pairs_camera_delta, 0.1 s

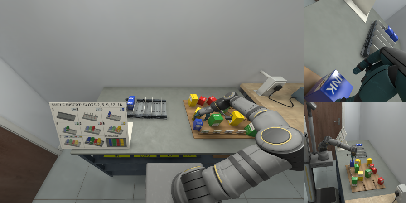R 312 114 693, -1 69 72, -99 -12 11, 33, tips 13 8 104, 13 70 105, 5 36 62. Base. Head 0 46. Camera 682, 0 -70 -72

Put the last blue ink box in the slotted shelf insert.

position x=+3 y=+2 z=+0 rotation rx=-0.2 ry=+0.1 rz=-0.1 grip=+1 thumb thumb_x=+0 thumb_y=+0 thumb_z=+0 index index_x=+0 index_y=+1 index_z=+0 middle middle_x=+0 middle_y=+0 middle_z=+0
